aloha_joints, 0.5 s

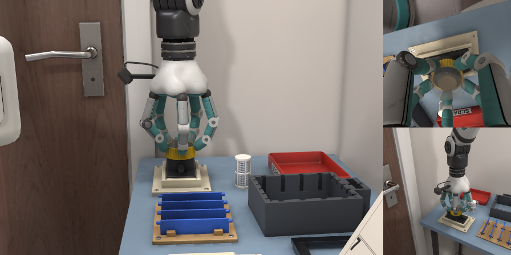R joints -10 45 97 0 38 39, 612 95 73, 0 0 -100, 87 -49 0, 45, tips 0 -31 145, 30 -11 145, 18 25 144, -17 25 144, -29 -9 144. Torso joints 728. Camera -43 -414 307, 78 58 -24, 59 -81 -1
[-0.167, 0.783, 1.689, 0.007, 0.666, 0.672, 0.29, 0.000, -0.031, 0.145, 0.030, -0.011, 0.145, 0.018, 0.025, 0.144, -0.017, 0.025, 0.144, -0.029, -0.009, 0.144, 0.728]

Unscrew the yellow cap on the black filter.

[-0.167, 0.790, 1.684, 0.002, 0.667, -0.392, 0.20, 0.000, -0.008, 0.133, -0.003, 0.001, 0.125, -0.001, -0.003, 0.125, 0.004, -0.001, 0.125, 0.002, 0.002, 0.126, 0.728]
